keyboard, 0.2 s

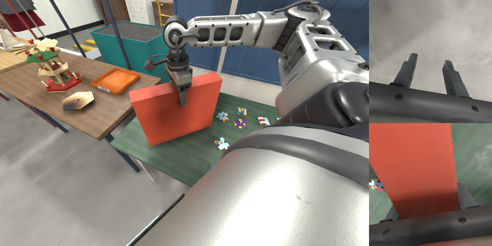R -20 307 374, 0 100 0, -38 0 92, 60. L -544 197 -49, 0 100 0, 31 0 -95, 44. Base. Head -40 51. Camera 542, 0 78 63, 100 0 0

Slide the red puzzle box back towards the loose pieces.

R> d14 w6 q9 x3
